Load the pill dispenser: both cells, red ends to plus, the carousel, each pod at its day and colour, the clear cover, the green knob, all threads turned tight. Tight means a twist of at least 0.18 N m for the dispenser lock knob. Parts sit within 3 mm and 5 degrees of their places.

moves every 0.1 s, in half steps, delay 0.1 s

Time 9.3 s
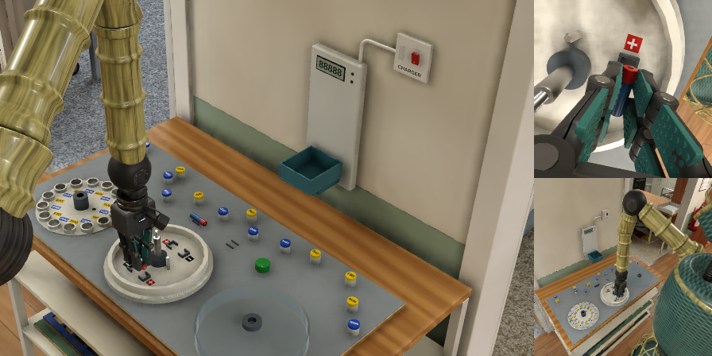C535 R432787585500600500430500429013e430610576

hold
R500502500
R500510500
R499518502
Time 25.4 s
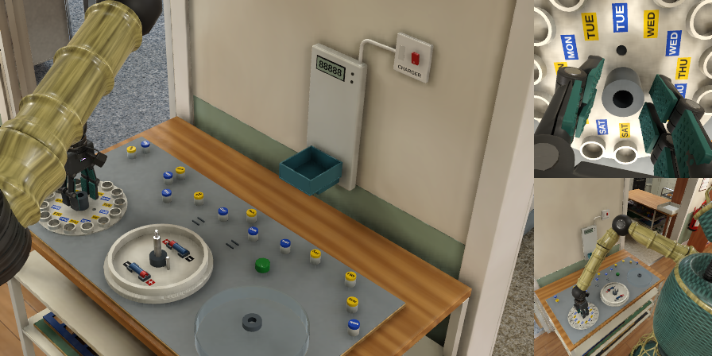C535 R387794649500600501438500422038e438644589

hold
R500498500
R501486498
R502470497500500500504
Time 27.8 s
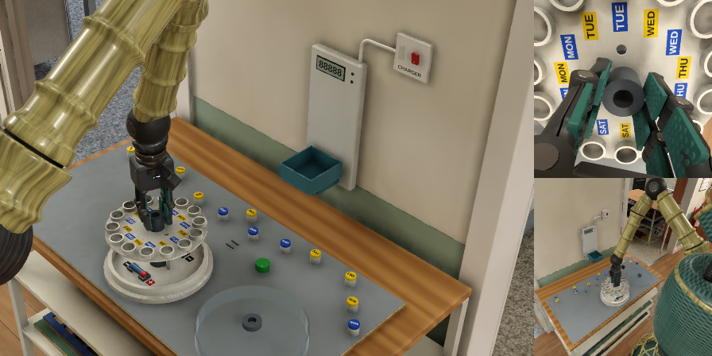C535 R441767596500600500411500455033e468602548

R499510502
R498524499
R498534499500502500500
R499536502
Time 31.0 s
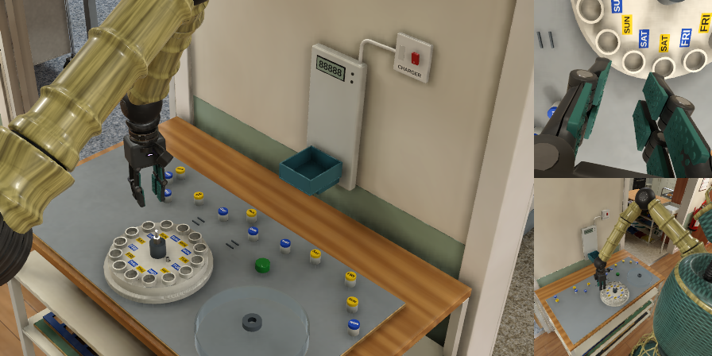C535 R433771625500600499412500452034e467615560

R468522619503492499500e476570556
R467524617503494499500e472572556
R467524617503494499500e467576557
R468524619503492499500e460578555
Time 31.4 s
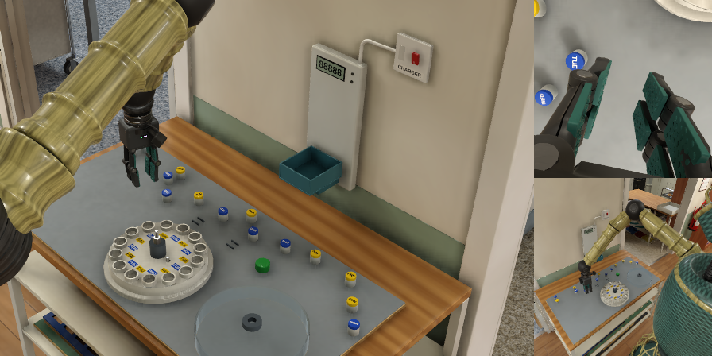C535 R426776651500600499415499448034e463631572

R468524619503492499500e457582553
R467524617503494499500e449586555
R466522619503494499500e441588552
R468522616501494498500e436596549
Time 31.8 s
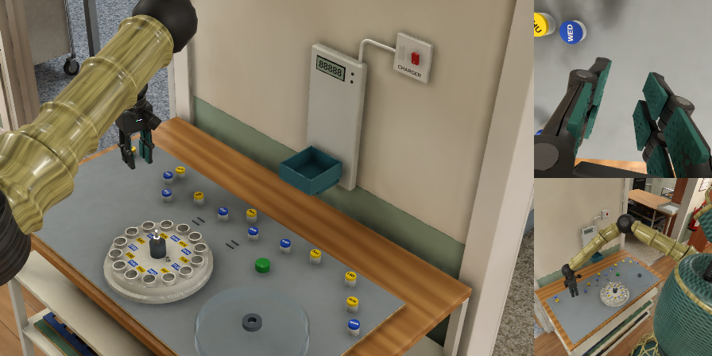C535 R419781676499600499418499443034e454649584

R470522610503494499500
R475520594503496499500
R479516578504498498500
R485510555504498498500
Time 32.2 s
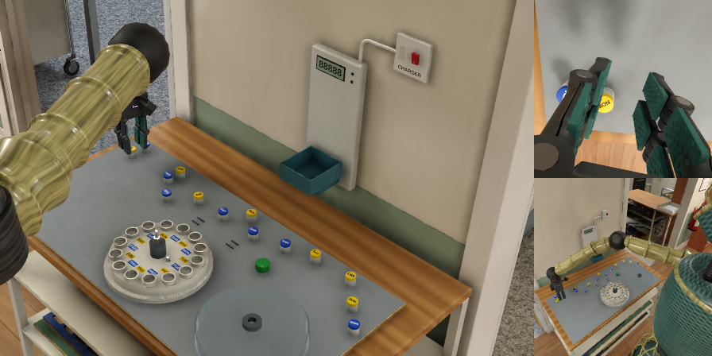C535 R413785698499600498420498440034e440670593

R489508538
R497504519
R498502506
hold
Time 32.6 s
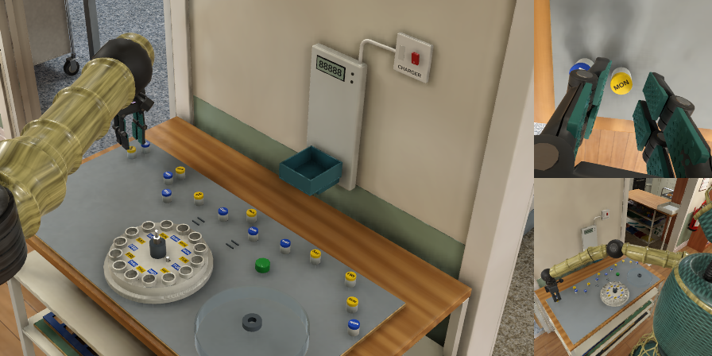C535 R411787705500600500420499440034e431680597

hold
R499514502500506500500
R497526505500510500500
R496532502
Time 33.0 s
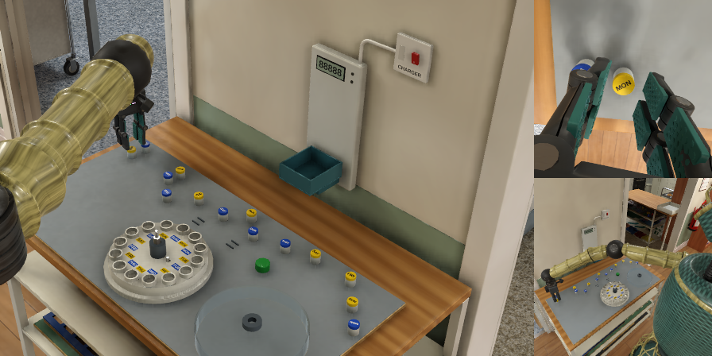C535 R411789705500600500418500442034e430680597

R497528501
R500520500
R500512500500500500482
hold
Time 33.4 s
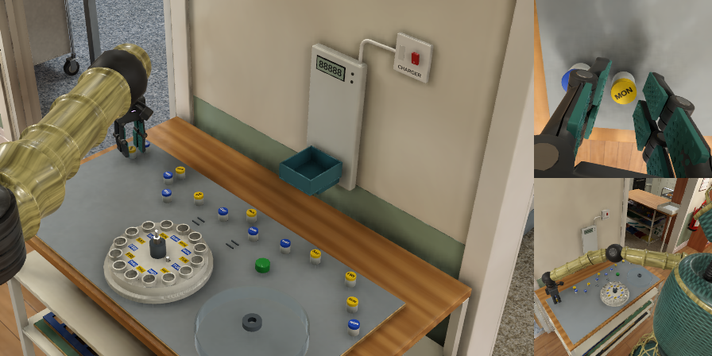C535 R410794705500600500418500443034e428686597

hold
hold
R501498498
R500484500
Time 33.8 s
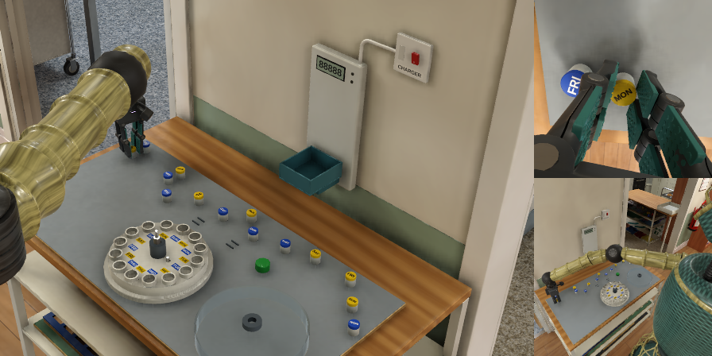C535 R410794705500600500418500443021e428686597

R501468498
R508454484
R516452465e552430487
R532462437e576414474
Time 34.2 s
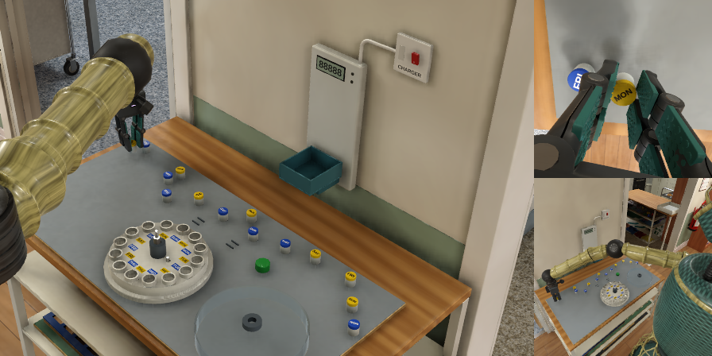C535 R412787703500600500418500443021e431679597

R544478414499502502500e585410463
R552486398e588412455
R556488391e584418450
R559490388e579424447
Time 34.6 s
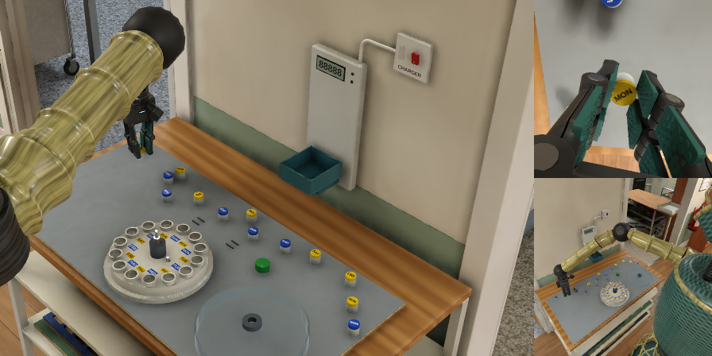C535 R421783684500600501417500444021e448660589

R558490385e573430445
R558492385498502499500e564434444
R557492387e561440442
R558492385
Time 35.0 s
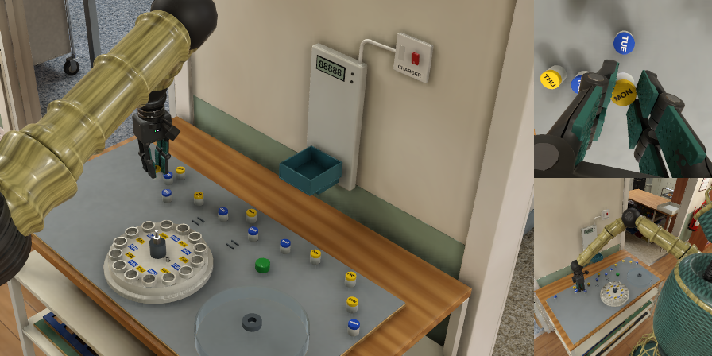C535 R434781660500600501417501445021e463643577

R557492387
R560492386
R560496386497502501500e551456435
R556498391e550466437
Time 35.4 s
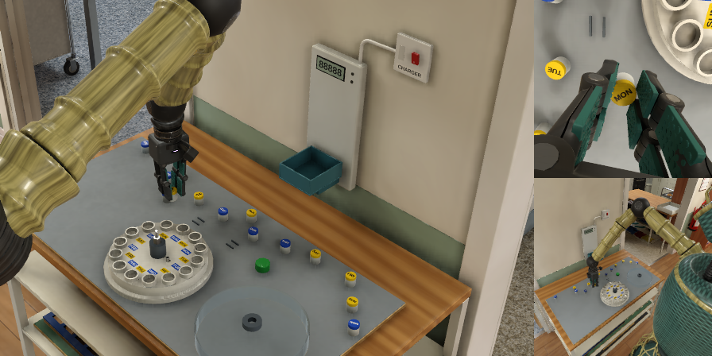C535 R447779636500600501416501445021e474631564

R553502396
R546504410
R536504428
R527504446
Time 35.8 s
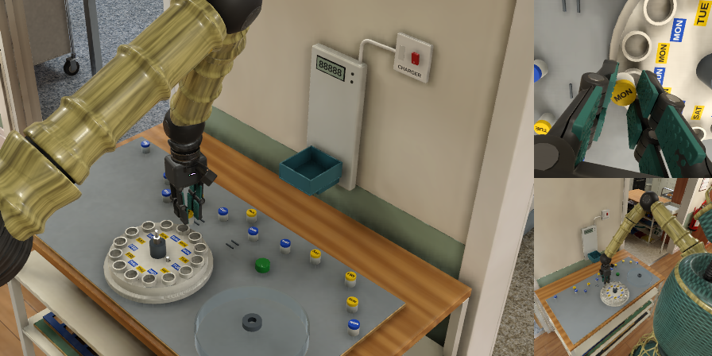C535 R457779615500600501416500446021e482623552

R517502463
R510502482
hold
R500500500
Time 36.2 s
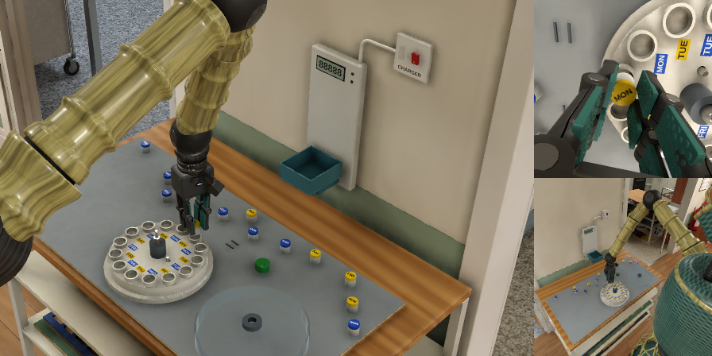C535 R461780608500600500416500446021e484621548

hold
R500500500
R499508502e506510502
R499516502
R499522502500498500500
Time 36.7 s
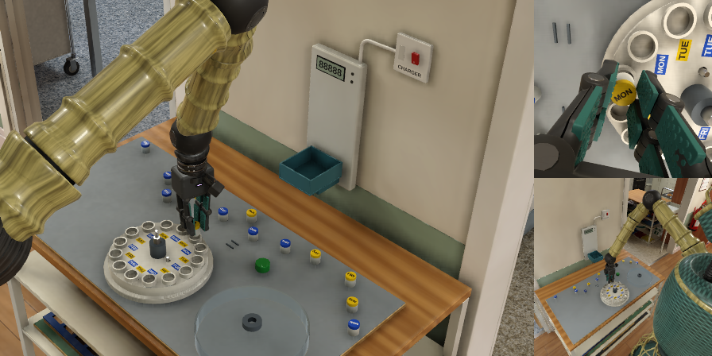C535 R461781608500600500416500446021e485622548

R499522502
R500514500
R500506500500500500513
R500502500
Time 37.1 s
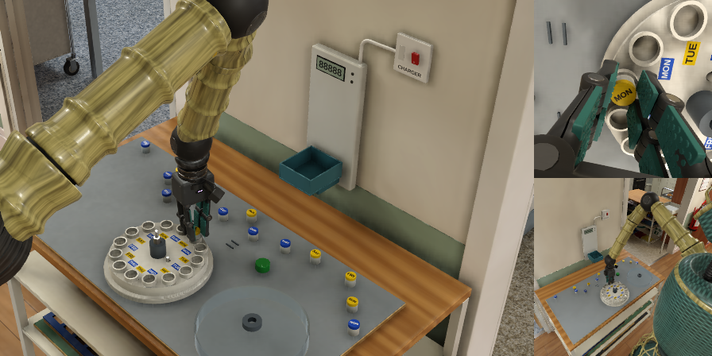C535 R461785609500600500417500445021e485625550

hold
hold
R500496500
R500484500
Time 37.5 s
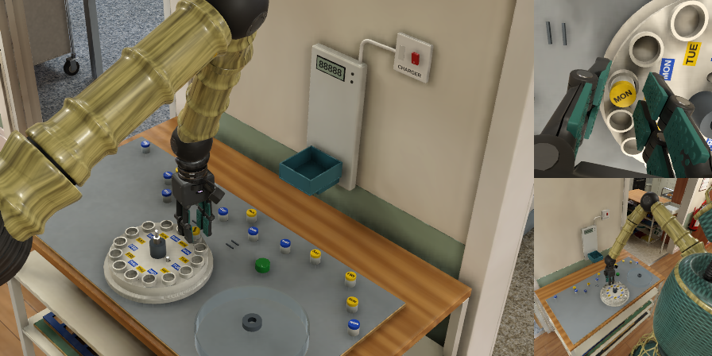C535 R461785609500600500417500445034e485625551

R501472498
R512466489
R529468478500502500500
R551482464e532486449
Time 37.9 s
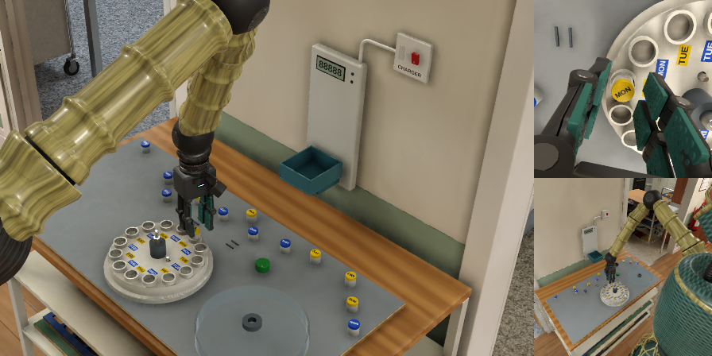C535 R463779607500600500416500445034e486621547

R570498450500504500500e546498439
R585506439500508500500e551504431
R595508431500510500500e550504425
R597510428500510500500e550508423
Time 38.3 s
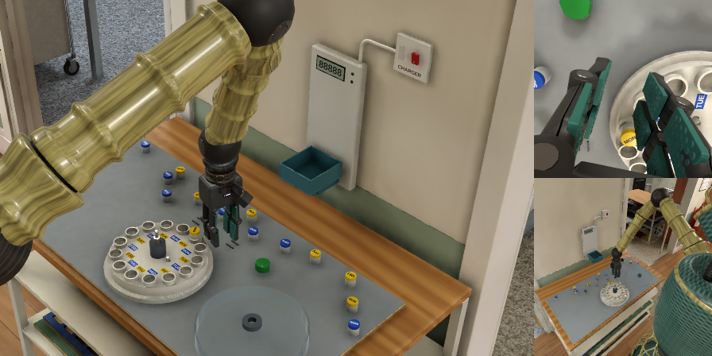C535 R479779596500600500414500449034e494620534

R597512428500510500500e548510421
R600512427500510500500e546514420
R600512427498510499500e543516418
R598510429498510499500e539518418
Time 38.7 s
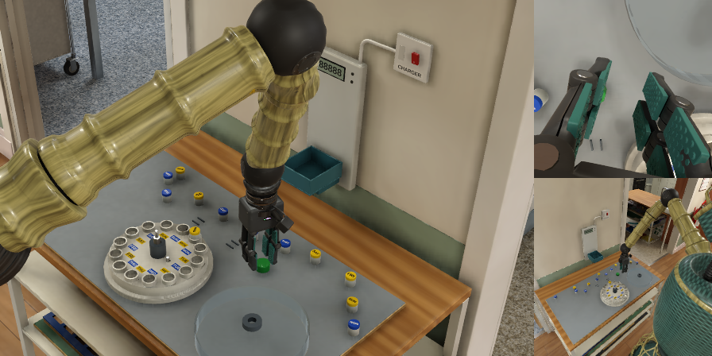C535 R501781580499600500410500455034e505622517

R598512429500510500500e537520416
R598512429500510500500e534522417
R598512429499512497500e530524416
R596512429499510497500
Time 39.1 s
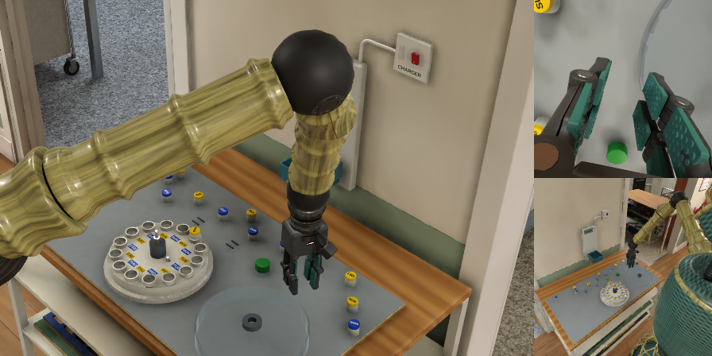C535 R522784564499600500407499462034e514627498

R591510433498508499500
R577508443498506499500
R561506456
R546504468500502500500e510518461
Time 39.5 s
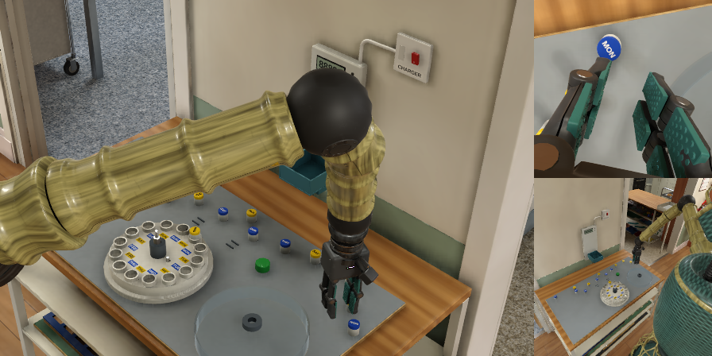C535 R541786551499600500405500468034e519633482

R531502480e507514471
R514502490e502506489
R504500498499500497500
hold
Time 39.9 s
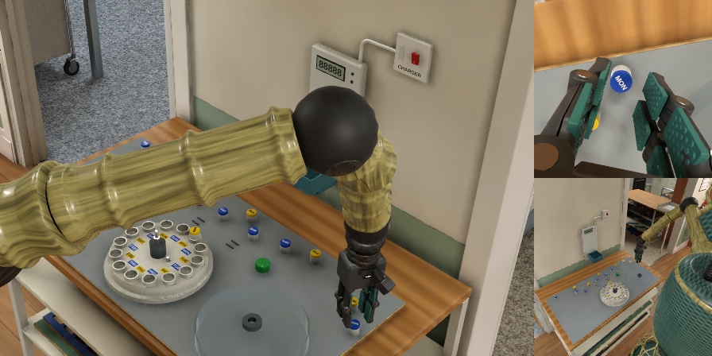C535 R547787547499600500405499468034e520636475

hold
hold
hold
R502512501
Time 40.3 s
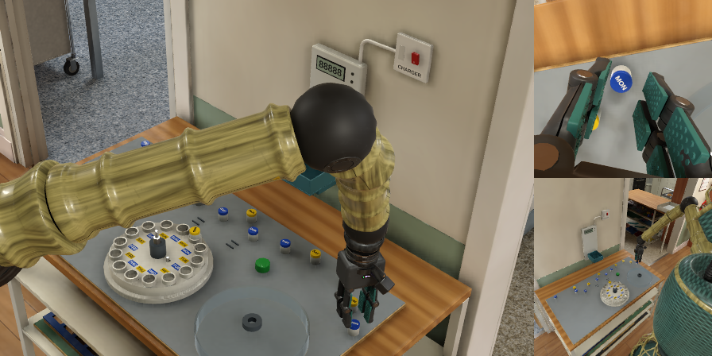C535 R547787547500600500405500468034e520636476

R501524503
R501530503
R500528500
R498518499
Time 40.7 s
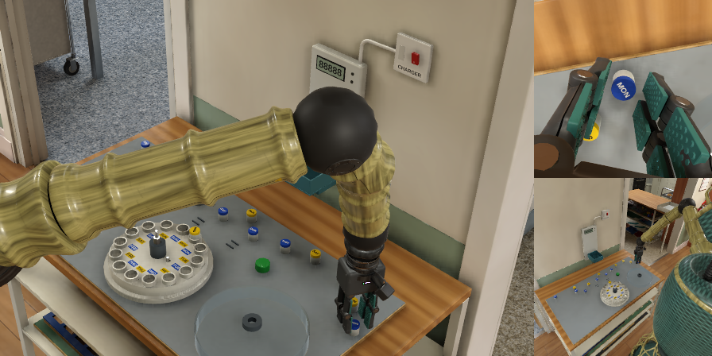C535 R547792547500600500405500468034e521638478

R499510502500500500482
Re503508495
hold
R498500499
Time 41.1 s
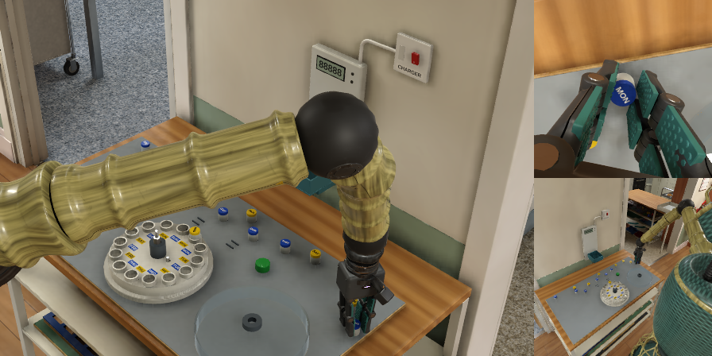C535 R547794548500600500405500468021e522641479

R498498499
R498486499
R497470501
R488454507
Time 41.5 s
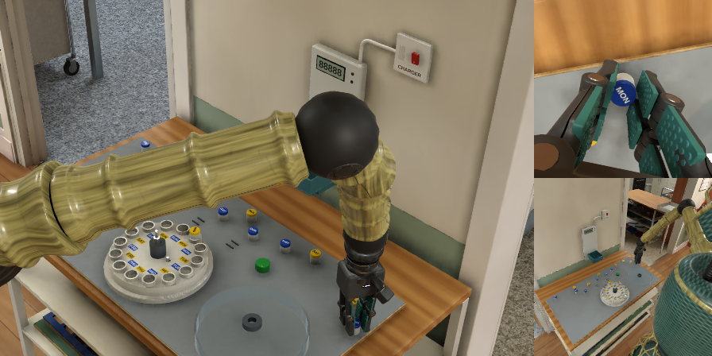C535 R547793547500600500405500468021e521640479

R476446515500502500500
R454458529
R432472544500504500500e482462541
R414484556498506499500e479466563
